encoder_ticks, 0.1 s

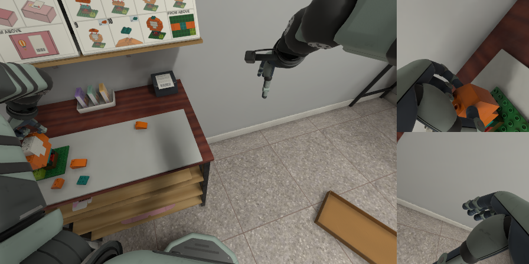R joints 154 14 41 96 46 -22 -11, 550 -115 1104, 0 0 -100, 100 0 0, 81, tips 13 -10 103, 18 89 104, 3 90 105, -11 90 102. L joints 134 34 -15 75 56 -28 42, 395 629 923, -1 -1 -100, 44 -90 0, 18, tips 14 -18 91, 14 -60 92, 5 -37 53, -8 -36 47. Torso joints 672. Base. Camera 128 12 1398, 60 8 -79, 14 -99 0
3796,2207,2519,3136,2577,1799,1922,81,13,-10,103,18,89,104,3,90,105,-11,90,102,3575,2432,1877,2903,2687,1727,2528,18,14,-18,91,14,-60,92,5,-37,53,-8,-36,47,672,0,0,2048

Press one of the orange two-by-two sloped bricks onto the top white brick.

3797,2209,2519,3138,2577,1800,1922,81,13,-10,103,18,89,104,3,90,105,-11,90,102,3612,2424,1861,2929,2686,1735,2500,24,13,-12,91,13,-65,92,5,-37,54,-8,-35,48,673,0,0,2048
